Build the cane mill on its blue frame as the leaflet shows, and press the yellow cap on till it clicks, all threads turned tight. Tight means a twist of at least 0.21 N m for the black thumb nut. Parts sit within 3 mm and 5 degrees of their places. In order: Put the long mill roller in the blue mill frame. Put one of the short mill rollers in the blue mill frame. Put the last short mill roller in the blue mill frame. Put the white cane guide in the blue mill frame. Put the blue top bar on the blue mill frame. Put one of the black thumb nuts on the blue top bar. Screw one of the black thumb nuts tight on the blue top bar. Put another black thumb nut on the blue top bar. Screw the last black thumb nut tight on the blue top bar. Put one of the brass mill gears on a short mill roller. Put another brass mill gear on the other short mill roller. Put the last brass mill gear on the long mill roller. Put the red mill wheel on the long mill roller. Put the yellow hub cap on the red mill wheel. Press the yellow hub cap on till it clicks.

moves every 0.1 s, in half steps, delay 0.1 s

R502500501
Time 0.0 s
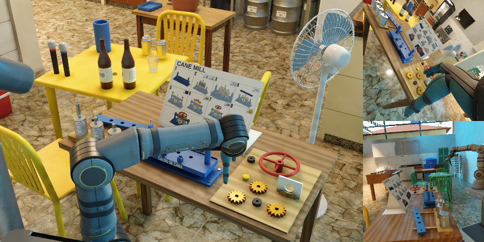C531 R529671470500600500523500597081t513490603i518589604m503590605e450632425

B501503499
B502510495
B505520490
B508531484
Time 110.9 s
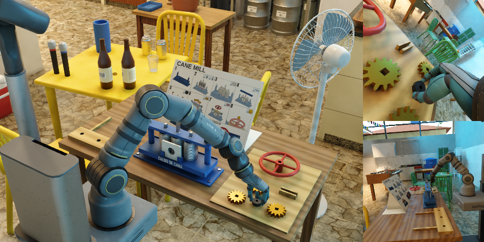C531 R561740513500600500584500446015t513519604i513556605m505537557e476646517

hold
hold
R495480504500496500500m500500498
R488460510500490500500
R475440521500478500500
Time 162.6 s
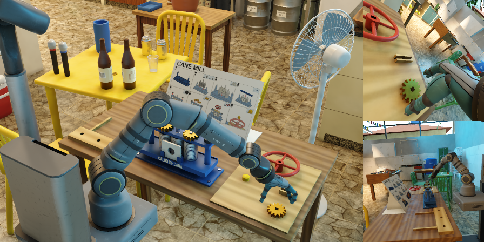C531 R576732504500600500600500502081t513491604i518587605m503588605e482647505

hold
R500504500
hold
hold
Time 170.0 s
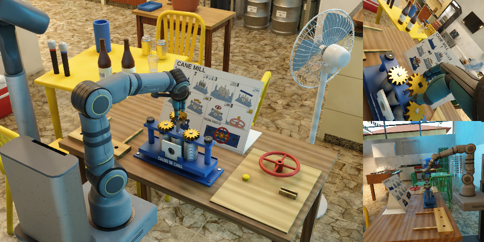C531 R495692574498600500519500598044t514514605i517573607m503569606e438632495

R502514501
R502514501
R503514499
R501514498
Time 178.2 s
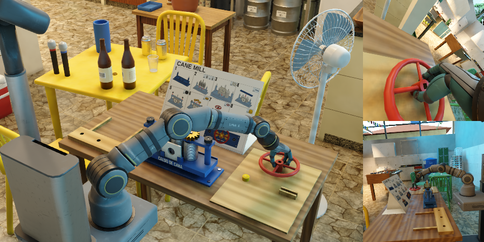C531 R589738561500600500598500521023t513521604i518556605m504557605e493671526

hold
Ri499487496
hold
R501496498
R500482500
R500462500
R500436500501500498500
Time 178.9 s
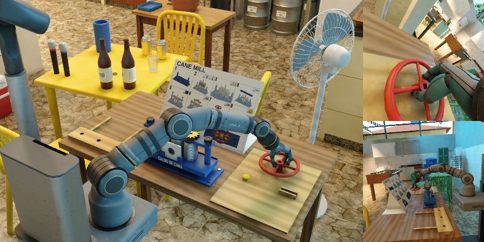C531 R589737561500600500598500521023t513521604i518556605m503557605e493670526

R496418500501498498500
R474412502501486498500
R444418507500474500500
R415426512500460500500
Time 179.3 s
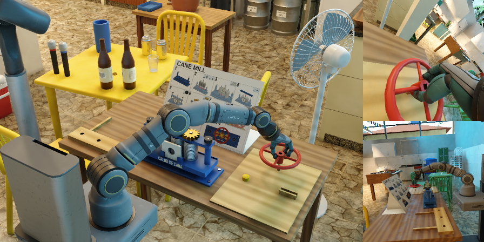C531 R586725561501600500596499526023t513521604i518556605m503557605e489663524

R395434515500452500500
R386438515500448500500
R383442515500446500500
R383442515499446502500
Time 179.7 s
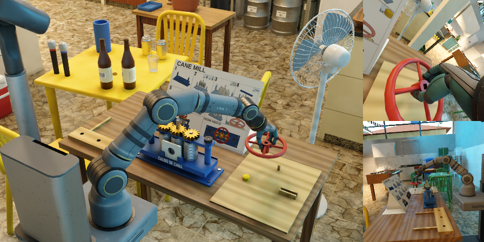C531 R570715564501600500586499550023t513521604i518556605m503557605e479648516

R383444515499444502500
R383442515499444502500
R383442515499444502500
R383442515500446500500
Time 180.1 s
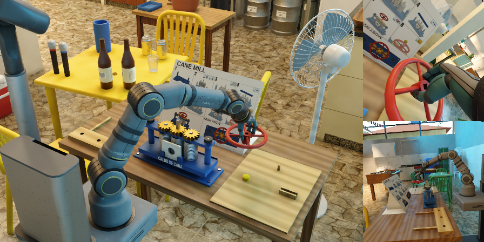C531 R552707566501600500568500574023t513521604i518556605m503557605e470640508

R383444515499446502500t503519494
R383444515499446502500
R383444515499446502500
R385442516499444502500
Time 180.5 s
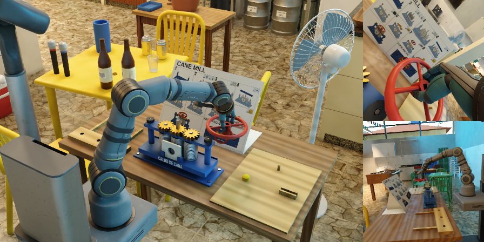C531 R533698569501600500543500590023t514521604i518556605m503557605e459635504

R385442516499444502500
R385442516499444502500
R385444516501446503500
R386446515501446503500
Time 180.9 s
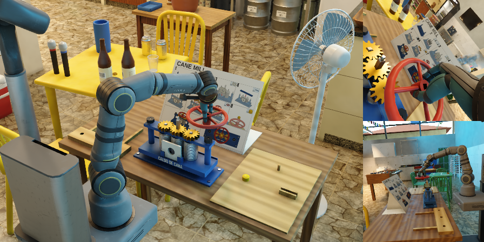C531 R515690572501600499515500599023t514521604i518556605m503557605e451633501

R391452515499448502500
R402462514499454502500
R417474513499460502500
R439490509501470503500
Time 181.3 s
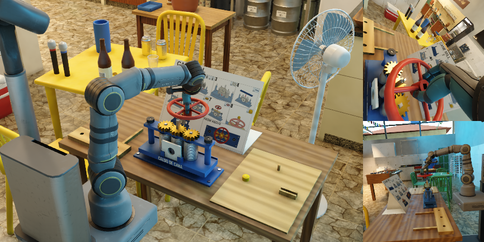C531 R499684574501600499489501599023t514521604i518556605m503557605e444632500

R459504505502480501500
R476508503
R490504502500494500500t500519494m500493497
hold
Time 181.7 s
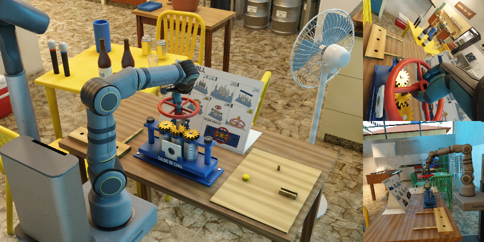C531 R494685575501600500480500598023t514521604i518556605m503557605e443632499

hold
hold
hold
hold
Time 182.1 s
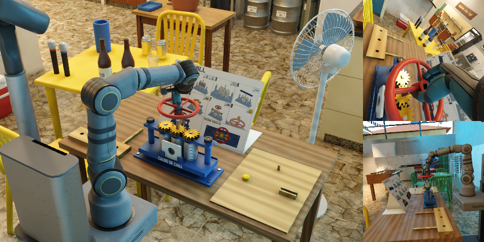C531 R494685575501600500479500598023t513521604i518555605m503557605e443632499

hold
R501498498
hold
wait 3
R500500500499500497500
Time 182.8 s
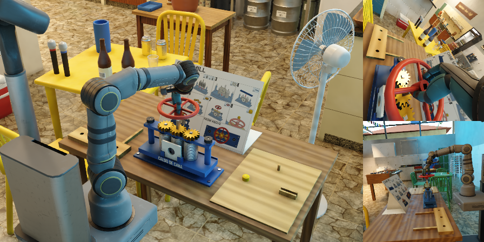C531 R494685575501600500479500598023t513521604i518555605m503557605e443632499

R498504499501500494500
R498508499
R498510499
R500512500
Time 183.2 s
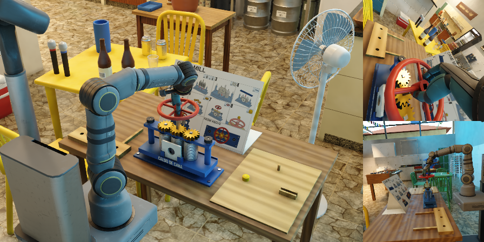C531 R494687575503600500479501598023t513521604i518555605m503557605e442632499

R500512500
R500512500
R500512500
R500512500
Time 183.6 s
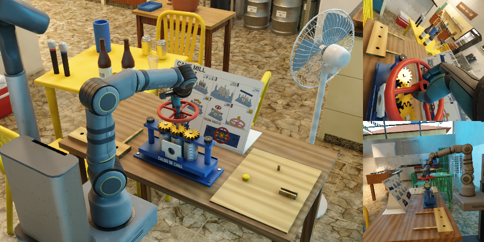C531 R493689575503600500479501598023t513521604i518555605m503557605e442632499

R502512501
R502512501
R502512501
R500512500
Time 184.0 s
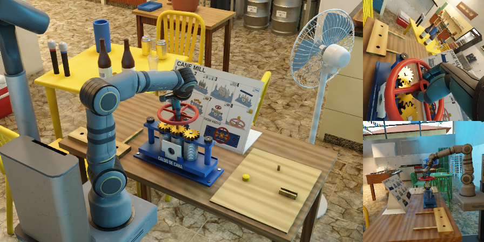C531 R494692575503600500480500598023t513521604i518555605m503557605e443632499

R501512498
R501512498
R501512498
R500512500
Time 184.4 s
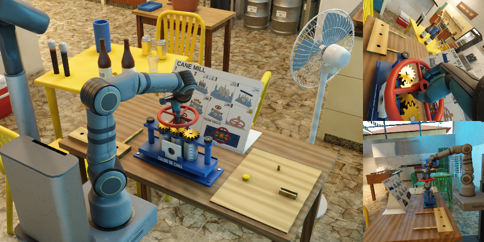C531 R494694575503600500479500598023t513521604i518555605m503557605e443632499

R500512500
R500512500
R500512500
R501512498
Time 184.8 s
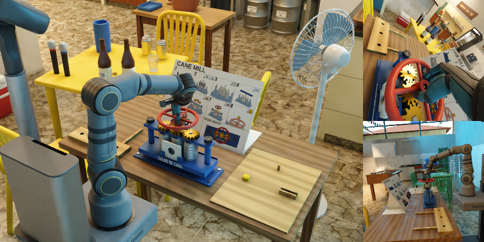C531 R493697575503600500479501598023t513521604i518555605m503557605e443632499

R501512498
R501512498
R500512500
R500510500
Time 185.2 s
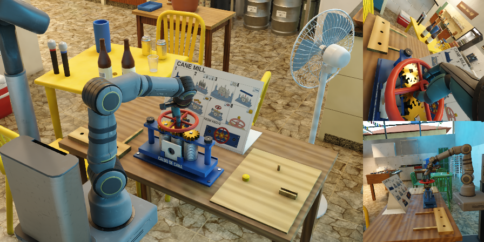C531 R494699575503600500479501598023t512521604i518555605m503557605e444632500

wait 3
R501502498t501511497i500493498m501496498
Rt500501500i500499500m500499500
Rt500499500i500501500m500501500
Rt500498500i500501500m500501500
R502500501t500498500i500502500m500502500
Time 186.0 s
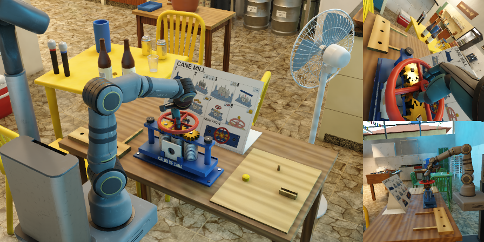C531 R493700575503600500479500598027t512519604i518558605m503559605e444632500

Rt500497500i500502500m500502500
R502496501t500493500i500509500m500508500
R500490500t500491500i500511500m500510500
R500474500
R505456498500502500500
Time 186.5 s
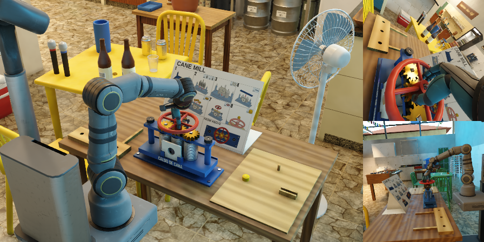C531 R493699575503600500479501598044t512511604i518568605m503568605e444632500

R528446490500510500500t501498500
R555446477500520500500
R590454462499532502500m501500500
R616466451499542502500
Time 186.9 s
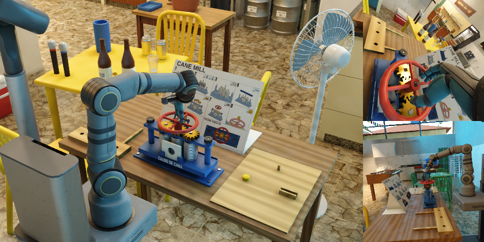C531 R500691572503600500488501599048t513509604i518569605m503570605e444632499

R631486445501548503500
R637508441502550501500
R634538444502548501500
R628562445500546500500
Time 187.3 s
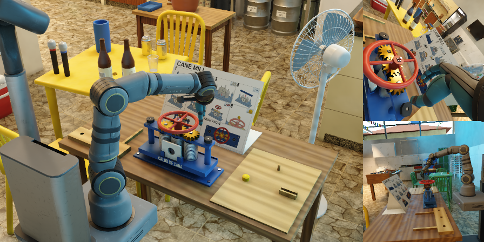C531 R520691563502600500514500599048t513509604i518569605m504570605e451633500

R616586451500542500500
R607600455500540500500
R599612457500536500500
R593618461500534500500e580528503
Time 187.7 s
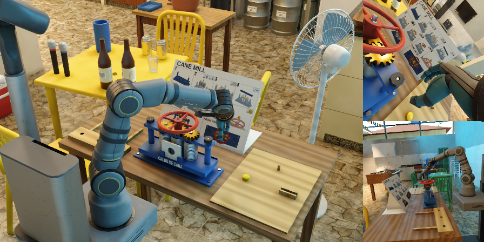C531 R538705555501600500535500594048t513509604i518569605m504570605e462635502

R588620462500532500500
R579618465500530500500
R567608472500524500500
R552594478500520500500
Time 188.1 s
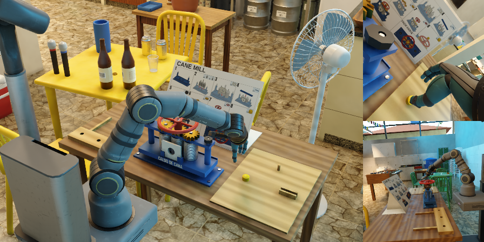C531 R551724549500600500550500586048t513509604i518569605m504570605e475641502

R535574485
R521556491501508498500
R511534497
hold
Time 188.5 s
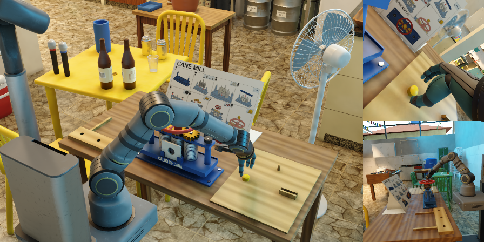C531 R555734547500600500555500583048t513509604i518569605m504570605e481645502

hold
R500500500
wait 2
R502512501t500506500i500495500m500495500
R502526501499500502500
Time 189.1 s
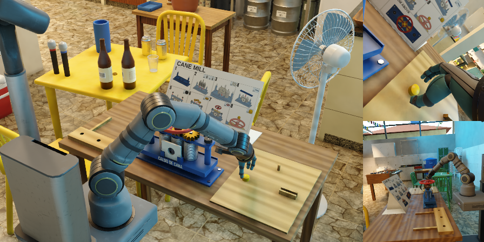C531 R556735547501600500555500583048t513509604i518569605m504569605e481646502

R502534501i500495500m500495500
R500534500t500504500i500495500m500495500
R499524502t500504500i500495500m500495500
Ri500495500m500495500
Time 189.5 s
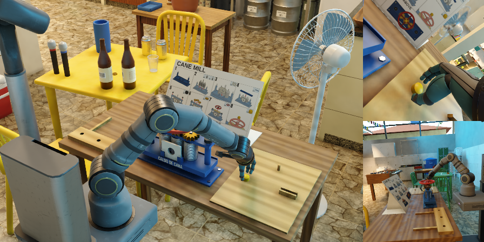C531 R556740547500600500555500583035t513515604i518563605m504563605e484648501

Rt500504500i500494500m500495500
Rt500504500i500495500m500495500
Rt500504500i500494500m500495500
Rt500504500i500494500m500495500
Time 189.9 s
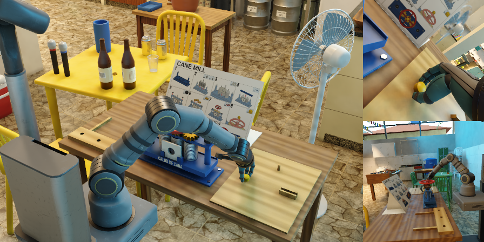C531 R556741547500600500555500583025t513519604i518556605m504557605e484648501

Rt500504500i500494500m500495500
Rt500501500i500498500m500499500
Rt500506499i500496499m500499499
Rt500512497i499494497m500497498
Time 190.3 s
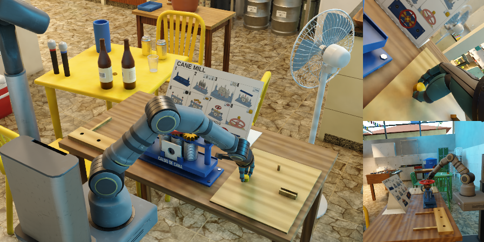C531 R556741547500600500555500583021t513520605i518553606m504554606e484648501

Rt501515496i499492497m500496498
hold
Rt501514496i500491497m500494498
hold
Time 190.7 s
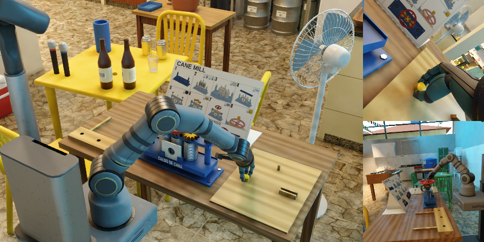C531 R556741547500600500555500583018t513522604i517552605m504554605e484648501

hold
R496480503500498500500
R488458505500496500500
R473430513500492500500
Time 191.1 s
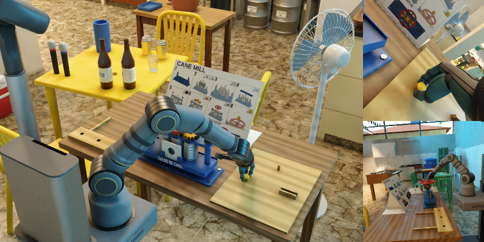C531 R555740547500600500555500583018t513523604i518552605m503554605e483647502

R456410520500486500500
R441394526500480500500
R430384531500476500500
R424380532500474500500
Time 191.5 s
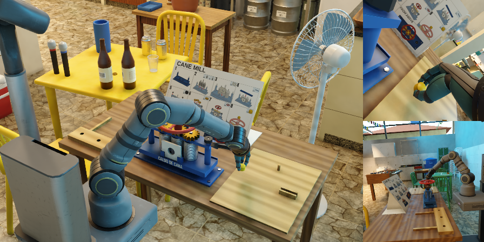C531 R549726550500600500549500587018t513523604i518552605m503554605e473640502

R419380534500474500500
R415382537502472501500
R412386539502472501500
R405392543502468501500
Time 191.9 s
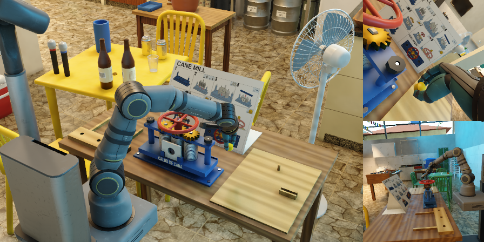C531 R536707556501600500536499593018t513523604i518552605m503554605e460635501

R400400544500466500500
R391414549500464500500
R383428551500460500500
R377448553500460500500
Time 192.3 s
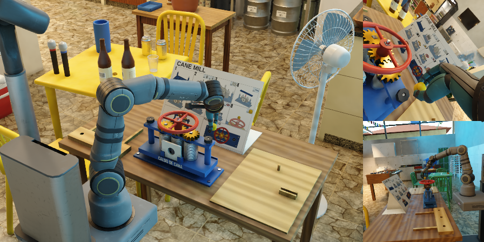C531 R520691563501600501518499598018t513523604i518552605m503554605e449632500

R376466555502458501500
R388486550502462501500
R405500543502468501500
R432514530499476502500
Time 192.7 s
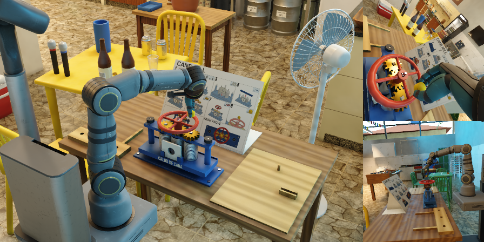C531 R501686572501600502496498600018t513523604i518552605m503554605e442632499

R457520518
R477518508500492500500
R491512504
hold
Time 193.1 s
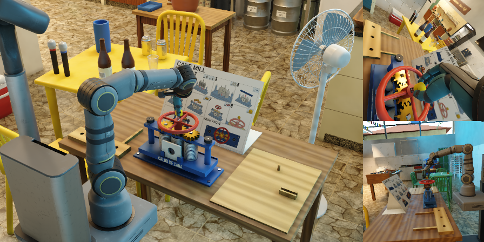C531 R494689575501600502488499599018t513523604i518552605m503554605e441632498

hold
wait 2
R503502499
R503504499501500498500
R503508499
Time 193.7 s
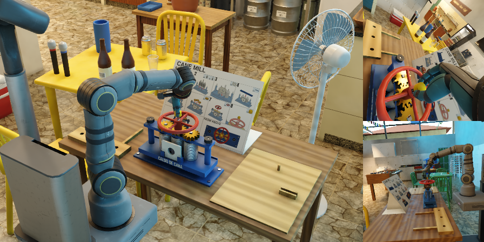C531 R494689575501600502487498599018t513523604i518552605m503554605e441632498

R502512501
R502514501
R502516501
R502516501
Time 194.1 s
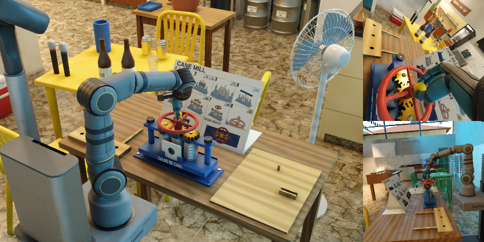C531 R494691575502600502487498599018t513523604i518552605m503554605e441632498

R502516501
R502512501
hold
hold
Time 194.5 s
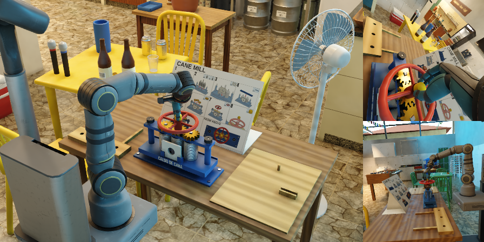C531 R494693575502600502487498599018t514523604i518552605m503554605e441632499

hold
Rt500507499i499496499m500497499
Rt500499500i500500501m500499500
Ri500501500m500501500
Rt500499500i500501500m500502500
Rt500499500i500502499m500503500
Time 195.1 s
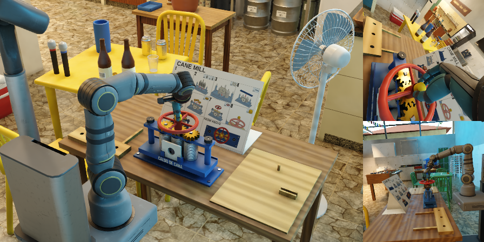C531 R494693575502600502487498599021t513520604i518553605m503555605e441632499

Rt500498500i500503500m500503500
Rt500491500i500512500m500509500
Rt499490500i500512500m500510500
R500500500t499494500
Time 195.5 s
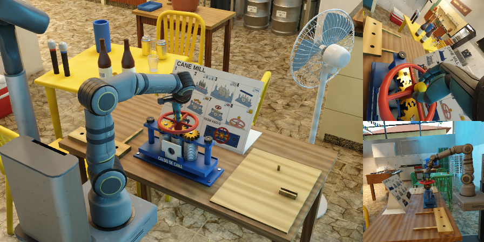C531 R494694575502600502487498599036t513514604i518562605m503563605e441632499

hold
hold
hold
R502490501
R502472501
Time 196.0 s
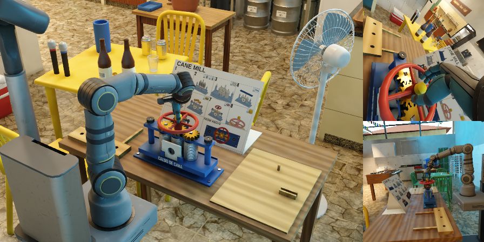C531 R494693575502600502487498599042t513512604i518566605m503567605e441632499

R503464499507500504500
R505468496518500509500
R508478493528500515500
R508486493535500519500
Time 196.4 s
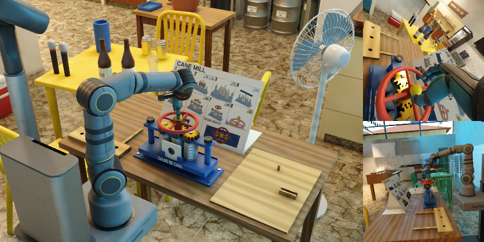C531 R494689575499600509487491599042t513512604i518566605m503567605e440632498

R511488492537500520500
R510490494535500519500
R510492494528500515500
hold
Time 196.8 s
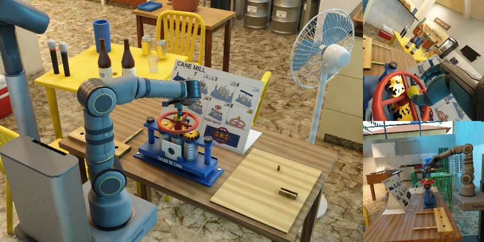C531 R495687575489595528489471595042t513512604i518566605m503567605e441632497

hold
hold
hold
hold
Rt513507501i500509500m500504501
